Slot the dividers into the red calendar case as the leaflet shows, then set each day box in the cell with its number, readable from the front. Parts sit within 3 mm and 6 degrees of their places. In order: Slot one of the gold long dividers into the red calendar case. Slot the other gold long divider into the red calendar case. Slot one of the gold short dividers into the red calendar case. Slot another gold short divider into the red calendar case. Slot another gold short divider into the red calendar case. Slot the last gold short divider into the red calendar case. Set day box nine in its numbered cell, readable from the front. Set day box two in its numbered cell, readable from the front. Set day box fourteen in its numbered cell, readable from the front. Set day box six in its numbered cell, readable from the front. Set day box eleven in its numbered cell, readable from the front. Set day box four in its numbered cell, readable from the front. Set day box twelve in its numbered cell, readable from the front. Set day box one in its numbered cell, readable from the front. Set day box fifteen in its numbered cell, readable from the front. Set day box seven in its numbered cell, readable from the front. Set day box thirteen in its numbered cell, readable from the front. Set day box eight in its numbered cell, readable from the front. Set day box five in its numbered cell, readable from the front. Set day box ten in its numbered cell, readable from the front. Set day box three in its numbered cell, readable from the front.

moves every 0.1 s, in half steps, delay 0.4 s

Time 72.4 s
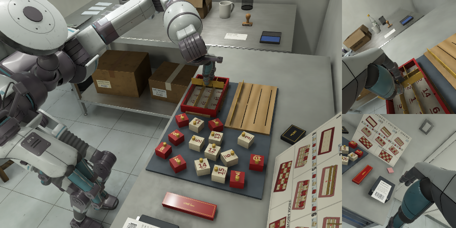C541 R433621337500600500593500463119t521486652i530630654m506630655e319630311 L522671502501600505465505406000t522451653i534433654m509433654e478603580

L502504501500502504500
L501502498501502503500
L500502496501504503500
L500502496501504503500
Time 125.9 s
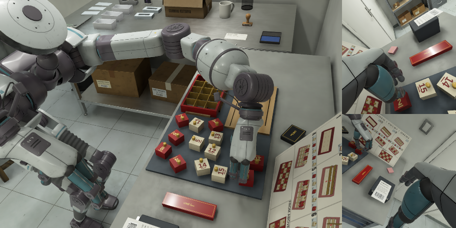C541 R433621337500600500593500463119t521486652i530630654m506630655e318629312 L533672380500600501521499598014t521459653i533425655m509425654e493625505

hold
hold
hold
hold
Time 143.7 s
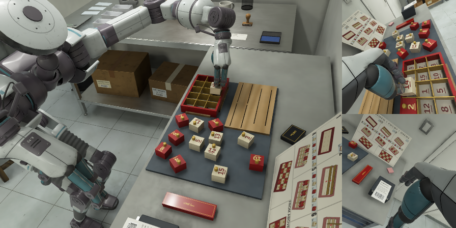C541 R433621337500600500593500463119t521486652i530630654m506630655e319629311 L533668493498600502496498600000t523452653i534432654m509432655e468628605

L500512500
L500512500
L500510500
L500510500
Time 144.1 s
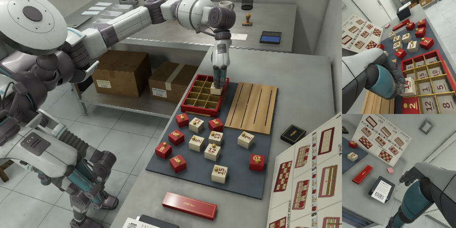C541 R433621337500600500593500463119t521486652i530630654m506630655e319629311 L533668493502600502503498600000t523452653i533432655m509432655e468628604

L500512500
L500512500
L500512500
L500510500
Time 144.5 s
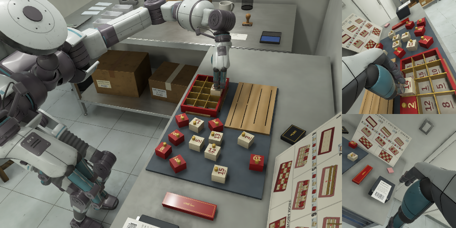C541 R433621337500600500593500463119t521486652i530630654m506630655e319629311 L533671493502600502503498600000t523452653i533432655m509432655e468629605

L500510500
L500510500
L500512500
L502512501
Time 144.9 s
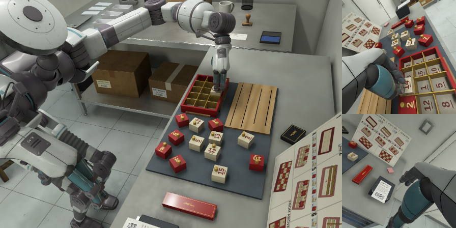C541 R433621337500600500593500463119t521486652i530630654m506630655e319629311 L533674493502600502503498600000t523452653i533432655m509432655e468630605

L502512501
L500508500
hold
hold
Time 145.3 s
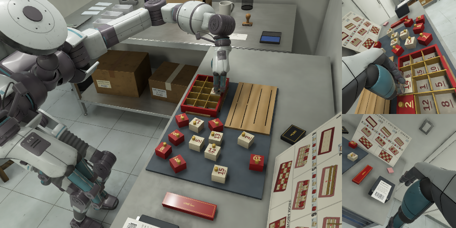C541 R433621337500600500593500463119t521486652i530630654m506630655e319629311 L533676493502600502503498600000t523452653i533432655m509432655e468631605

Lt499494498m499504498
Lt499498499i500499500m499500499
Lt499504500i500495500m500495499
Lt499507500i500493500m500493499
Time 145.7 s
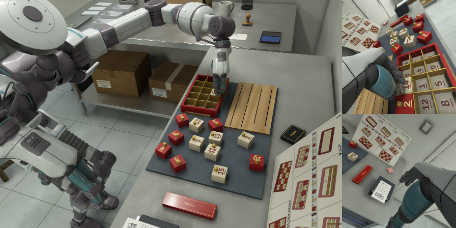C541 R433621337500600500593500463119t521486652i530630654m506630655e319629311 L533677493502600502503498600000t523452653i533432655m509432655e468631605

Lt499507500i500494500m500493500
Li500495500m500495500
Li500498500m500499500
Li500500501
L500498500i500501500
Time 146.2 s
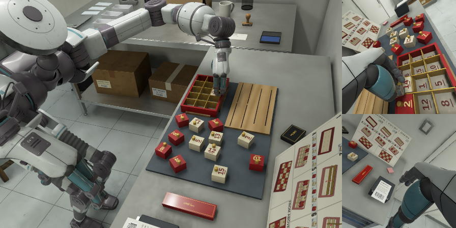C541 R433621337500600500593500463119t521486652i530630654m506630655e319629311 L533677493502600502503498600012t521458653i533426654m509426654e468631605

L500490500
L497480496e501488498
L491466487e503482495
L480462473e507482490
L461474448e509484486
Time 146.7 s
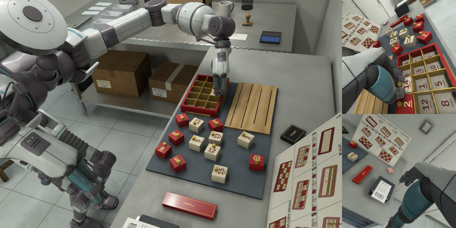C541 R433621337500600500593500463119t521486652i530630654m506630655e319629311 L533677493502600502503498600014t521460653i533424655m509424654e468631605

L444492427e517486479
L434498411500498500500e523486471
L428502401499498502500e527488462
L427500398498496504500e530486457
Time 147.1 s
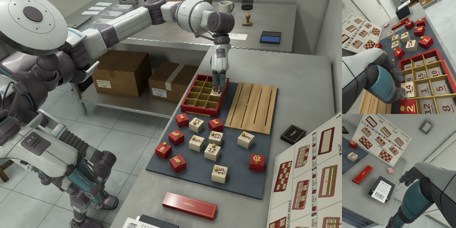C541 R433621337500600500593500463119t521486652i530630654m506630655e319630311 L531671490502600502503498600014t521460653i533425654m509424654e468628604

L424500399e531482449
L424500399e531482449
L426500400497500501500e533482440
L426502400e533478432
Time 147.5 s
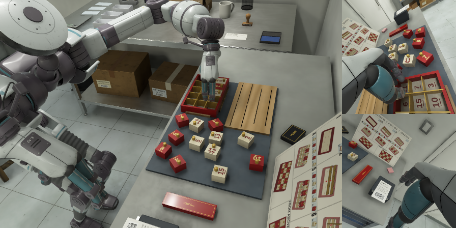C541 R433621337500600500593500463119t521486652i530630654m506630655e319630311 L518670472502600502502497600014t521460653i533425654m509425654e473625598

L428506405e531478431
L439514419
L455512436
L471512464
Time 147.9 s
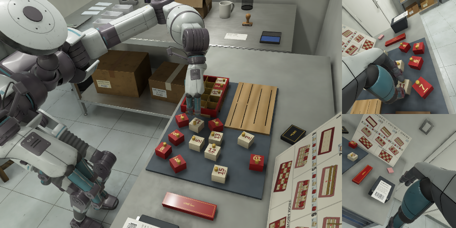C541 R433621337500600500593500463119t521486652i530630654m506630655e319629311 L502670451500600502501498600014t521460653i533425654m509425654e480621586

L486502482
hold
hold
L500500500
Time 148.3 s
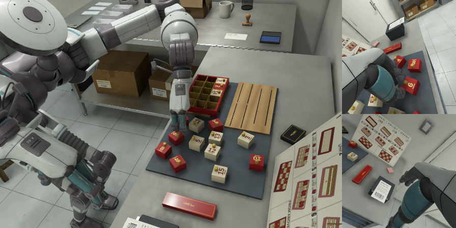C541 R433622337500600500593500463119t521486652i530630654m506630655e319630311 L490672434500600502501498600014t521460653i533425654m509425654e486618572

hold
L500502500
L500508500
L500516500
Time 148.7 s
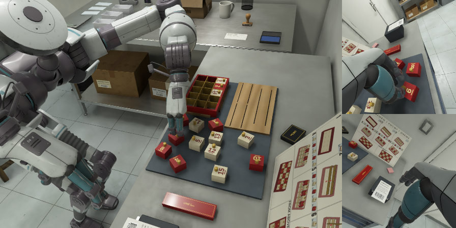C541 R433621337500600500593500463119t521486652i530630654m506630655e319630311 L488672431500600501501499600014t521460653i533425654m509425654e486618570

L500522500e501504498
L500524500e500500500
L500518500e501504498
L500512500
hold
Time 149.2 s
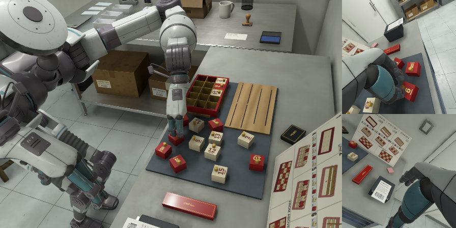C541 R433621337500600500593500463119t521486652i530630654m506630655e319630311 L488674431500600501501499600014t521460653i533425654m509425654e487619570

hold
L500502500
Lt500496500i500503500m500503500
Li500504500m500504500
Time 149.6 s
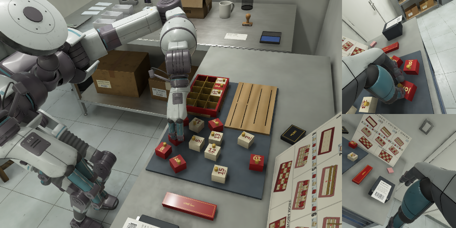C541 R433621337500600500593500463119t521486652i530630654m506630655e319630311 L488678431500600501501499600014t521460653i533425654m509425654e487620570

Lt500495500i500504500m500504500
Lt500495500i500504500m500504500
Lt500495500i500504500m500504500
Lt500495500i500505500m500505500
Lt500494500i500505500m500499500
Lt500496499i500500499m500501499
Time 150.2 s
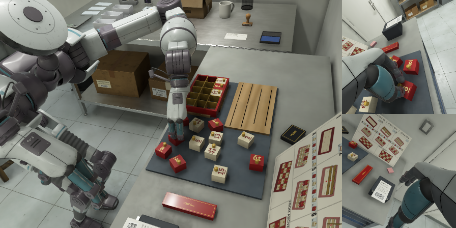C541 R433621337500600500593500463119t521486652i530630654m506630655e319630311 L488678431500600501501499600008t521457653i533428654m509428654e487620570

Lt501493497i499501499m500503498
Lt501492497m500505498
Lt501492497i499502499
Li500503499m500505498
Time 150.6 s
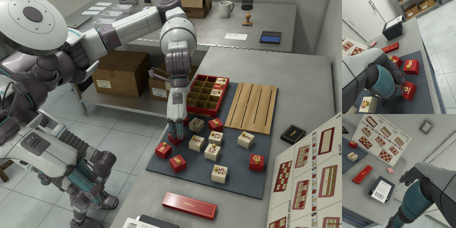C541 R432621337500600500593500463119t521486652i530630654m506630655e319630311 L488678431500600501501499600001t521454654i534433655m509431655e487620570

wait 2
L500494500
L500484500
L502460501
L505442504500498500500
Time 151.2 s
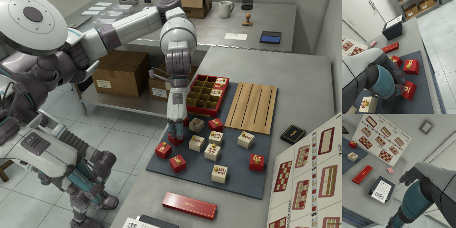C541 R433621337500600500593500463119t521486652i530630654m506630655e319630311 L488678431500600501501499600000t522452653i534433654m510431654e487620570

L513438515500494500500e489472514
L525448532500490500500e483476525
L545468555500484500500e477490549
L561488576502480501500e471504564
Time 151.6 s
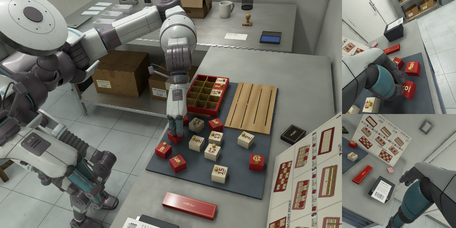C541 R433622337500600500593500463119t521486652i530630654m506630655e319630311 L488672431500600501501499600000t522452653i534433654m509431654e486619570

L574498591500476500500e465512572
L578502595500472500500e463516573
L579500598502472501500e463518569
L578498595502472501500e462516564
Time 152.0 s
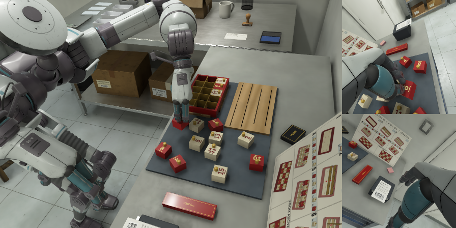C541 R432621337500600500593500463119t521486652i530630654m506630655e319630311 L495663440500600501491499600000t522452653i534433654m509431654e483615576

L576500595500472500500e461510557
L574502591501474498500
L564512580503476499500
L550518562502480501500
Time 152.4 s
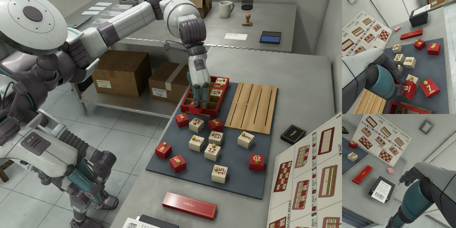C541 R433621337500600500593500463119t521486652i530630654m506630655e319630311 L513663462499600501470499595000t522452653i534433654m509431654e473619595

L531522537
L515516519501496498500
L505508504
hold
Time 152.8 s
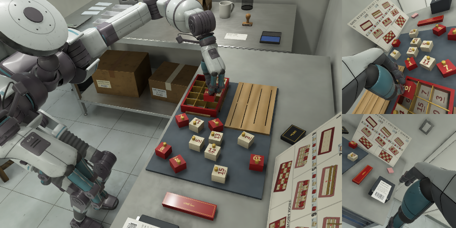C541 R433621337500600500593500463119t521486652i530630654m506630655e319630311 L527665479498600501454498589000t522452653i534433654m509431654e467622604

hold
hold
L500500500500502500500
L502500501500510500500e501496498
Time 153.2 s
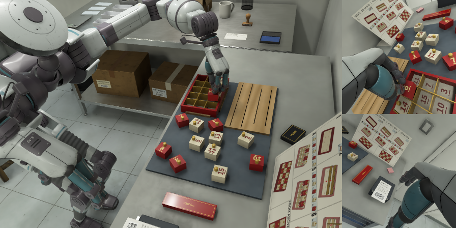C541 R433621337500600500593500463119t521486652i530630654m506630655e319630311 L529668482498600501452498588000t522452653i534433654m509431654e466623605

L502502501497518501500e504502495
L502504501497516501500
L500510500
L500512500
L500510500
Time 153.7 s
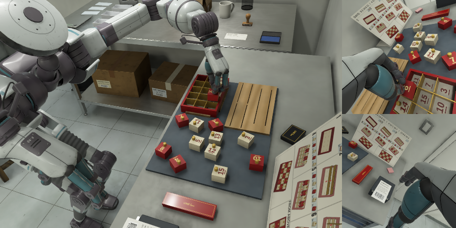C541 R433621337500600500593500463119t521486652i530630654m506630655e319630311 L529668482499600501455498589000t522452653i534433654m509431654e467623605

L500510500
L500510500
L500510500
L500512500
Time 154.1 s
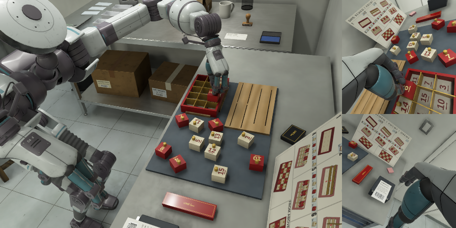C541 R433621337500600500593500463119t521486652i530630654m506630655e318629312 L529669482498600500461499592000t522452653i534433654m509431654e467624605

L500512500
L500512500
L500510500t499492498
L500510500
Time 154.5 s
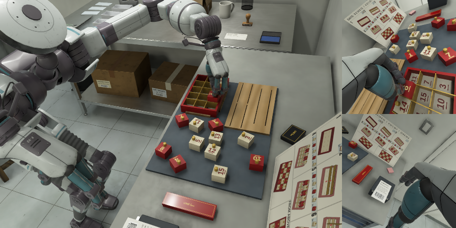C541 R433621337500600500593500463119t521486652i530630654m506630655e318629312 L529671482498600500461499592000t522452653i534433654m509431654e467625605

L500512500
L500512500
L500512500
Re499500502 L500510500e500496500
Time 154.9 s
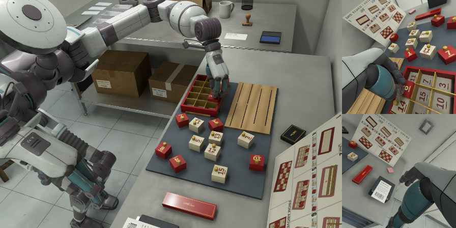C541 R433621337500600500593500463119t521486652i530630654m506630655e318629312 L529674482498600500461499592000t522452653i534433654m509431654e467626605

Re505506498
L500502500
R502502501e499494502
hold
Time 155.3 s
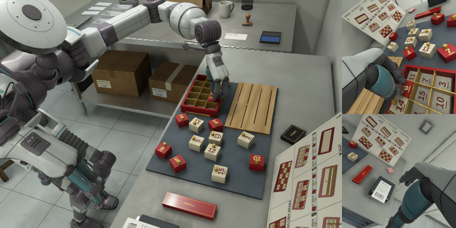C541 R433621337500600500593500463119t521486652i530630654m506630655e318629312 L529677482498600500461499592000t522452653i534433654m510431654e467627605

L500500500
hold
hold
hold
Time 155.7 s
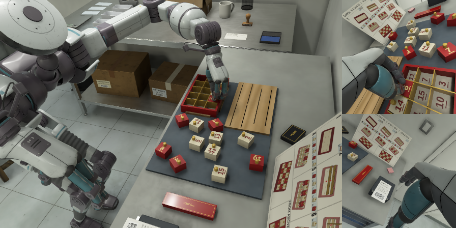C541 R433622337500600500593500463119t521486652i530630654m506630655e318629312 L529677482498600500461499592000t522452653i534433654m510431654e467626605

Lt499496499i500501500m499503499
Lt500499500i500501500m500501500
Lt500501500i500499500m500499500
hold
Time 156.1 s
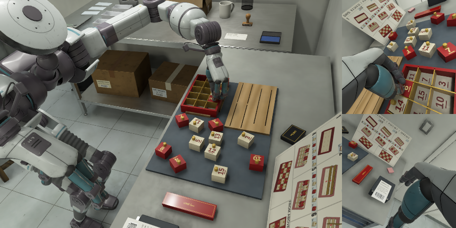C541 R433622337500600500593500463119t521486652i530630654m506630655e318629312 L529677482498600500461499592000t522452653i534433654m509431654e467626605

Lt500501500i500498500m500499500
Lt500501500m500498500
Lt500505500i500495500m500495500
Lt499507500i500493500m500493500
Lt499508499
Li500497500m500499500
L500498500t500502500
L500490500t500499500i500501500
L497478496500502500500t500498500m500501500
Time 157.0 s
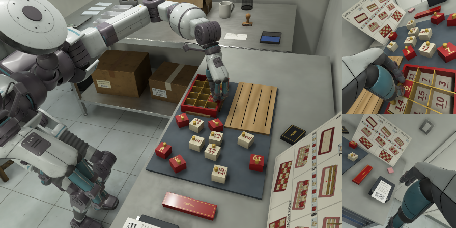C541 R433622337500600500593500463119t521486652i530630654m506630655e318629312 L529677482498600500461499592010t522457653i534427654m509425654e467626605

L494466490500504500500t500498500
L484466474500512500500
L469476454500522500500
L454490434501532498500
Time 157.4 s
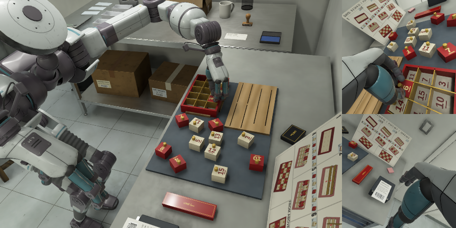C541 R433622337500600500593500463119t521486652i530630654m506630655e318629312 L529676482498600500461499592017t521462653i534424654m509424654e467626605

L444498418503538499500e539494446
L438502408502544501500e545492435
L434506406500546500500e545496429
L439508415500542500500e540498435
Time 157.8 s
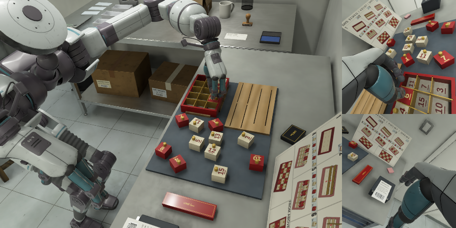C541 R433622338500600500593500463119t521486652i530630654m506630655e318629312 L525670476498600500469499595014t521460653i534425654m509425654e469624602

L452512430499536502500e535502437
L466512450499526502500
R500500500 L481508471
L490504489
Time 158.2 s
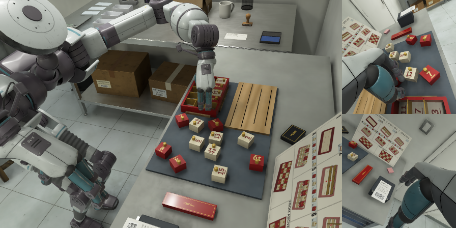C541 R433622337500600500593500463119t521486652i530630654m506630655e318629312 L511671456500600502503498600014t521460653i534425654m509425654e480623586

L497500496498500499500
L500500500
hold
hold
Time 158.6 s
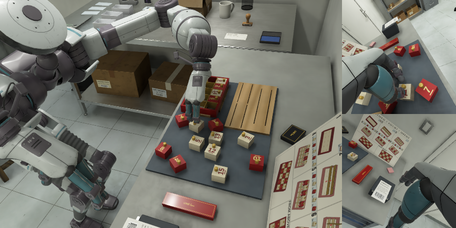C541 R433622337500600500593500463119t521486652i530630654m506630655e318629312 L504672447500600502518498598014t521460653i534425654m509425654e483623579

L500506500
L500514500
L500522500
L500524500
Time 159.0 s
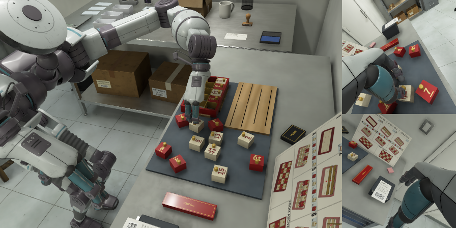C541 R433622337500600500593500463119t521486652i530630654m506630655e318629312 L504672446500600502518498598014t521460653i534425654m509425654e483624579

L500520500
L500514500
hold
L500502500
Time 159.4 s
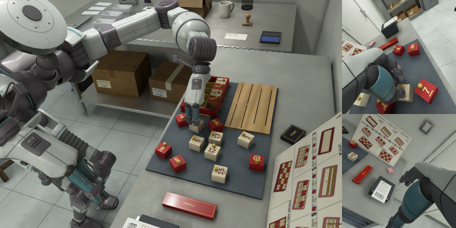C541 R433622337500600500593500463119t521486652i530630654m506630655e318629312 L504676446500600501518498598014t521460653i534425654m509425654e484626579

Lt500499500i500501500m500502500
Lt500496500i500505500m500505500
Lm500505500
Lt500496500i499505500m500505500
Lt500495500i499505500m500505500
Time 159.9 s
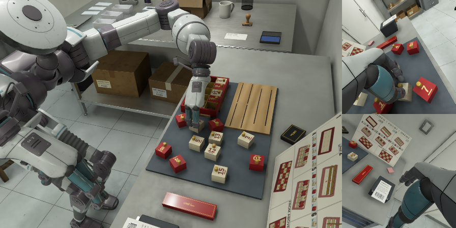C541 R433622337500600500593500463119t521486652i530630654m506630655e318629312 L504678446500600501518498598014t521460653i534425654m509425654e484626579

Li500505500m500505500
Lt500495500i500501500m500500499
Lt500497499i500501499m500501499
Lt501494497i499502498m499503498
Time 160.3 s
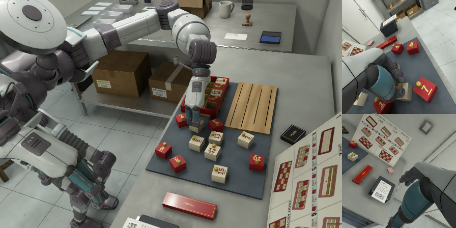C541 R433622337500600500593500463119t521486652i530630654m506630655e318629312 L504678446500600502518498598006t521457653i534430655m509430655e484626579

Lt501493497i499504498m499505498
hold
Lt501493498
hold
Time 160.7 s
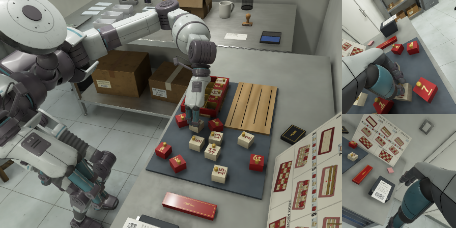C541 R433622337500600500593500463119t521486652i530630654m506630655e318629312 L504678446500600502518498598002t521454654i534432655m509431655e484626579

hold
L500494500
L500482500
L502458501e497478501
L502440501499496502500e496468498
L505438507499484502500
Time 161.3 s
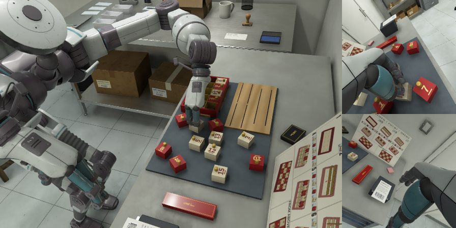C541 R433622337500600500593500463119t521486652i530630654m506630655e318629312 L504678446500600502518498598000t522453653i534433654m509434654e484626579

L512450512500470500500
L518472522500454500500
L523488527500442500500
L525498530500434500500e471472542
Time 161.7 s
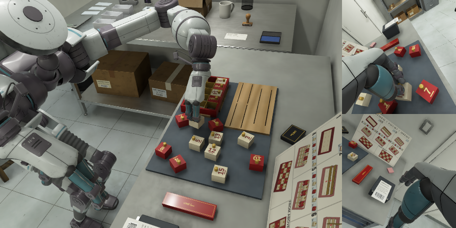C541 R433622337500600500593500463119t521486652i530630654m506630655e318629312 L505669446500600501516499599000t522453653i534433654m509434654e483621580

L525500530501430498500e474466532
L525498532501428498500
L525500532501428498500
L527500531500428500500
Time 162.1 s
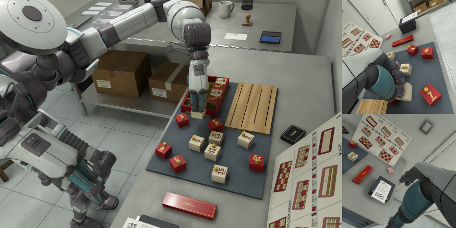C541 R433622337500600500593500463119t521486652i530630654m506630655e318629312 L508664450499600501487499599000t522453653i534433654m509434654e479618585

L527500531501428498500e495476496
L527500531501428498500e503488488
L525500530503428499500e512502484
L527504531502430501500e516502477
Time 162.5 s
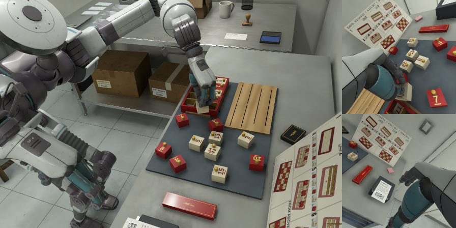C541 R433622337500600500593500463119t521486652i530630654m506630655e318629312 L514663458498600500434498576000t522453653i534433654m509434654e475612591

L525506530503432499500e515488469
L523516527503440499500e516490468
L517522519503450499500e515492469
L512522512503468499500
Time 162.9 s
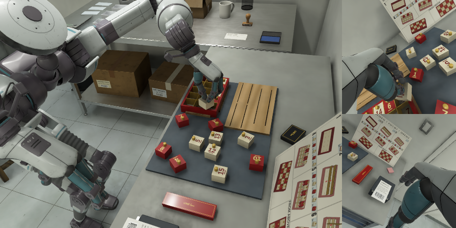C541 R433622337500600500593500463119t521486652i530630654m506630655e318629312 L520663464498600498406498533000t522453653i534433654m509434654e476611588

L505516507504484500500
L503506504502494501500
hold
hold
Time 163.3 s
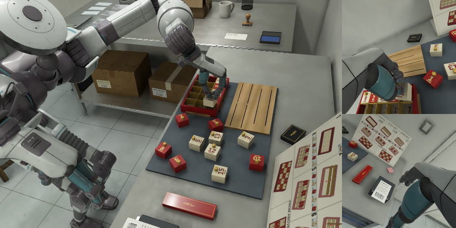C541 R433622337500600500593500463119t521486652i530630654m506630655e318629312 L524666469498600497400498496000t522453653i534433654m509434654e478609584

L498502499503500499500
hold
hold
hold
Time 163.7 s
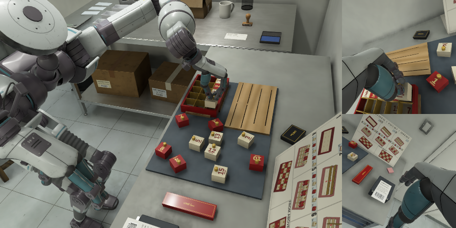C541 R433622337500600500593500463119t521486652i530630654m506630655e318629312 L525668470498600498401498489000t522453653i534433654m509434654e479609583

L500502500
L500506500
L500508500501500503500
L500510500
